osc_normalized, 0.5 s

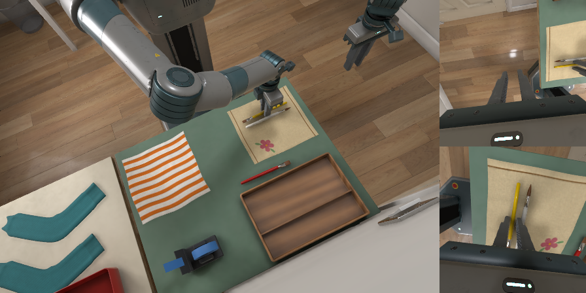R 405 164 799, 0 0 -100, 100 0 0, 18. L 460 442 958, 0 0 -100, 0 -100 0, 26. Base. Camera 841 -117 1702, -39 6 -92, 41 91 -11

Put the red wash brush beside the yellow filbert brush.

[0.436, -0.247, 0.266, -0.008, -0.077, -0.019, 0.68, 0.000, 0.000, 0.000, 0.000, 0.000, 0.000, 0.59, 0.000, 0.000, 0.000]
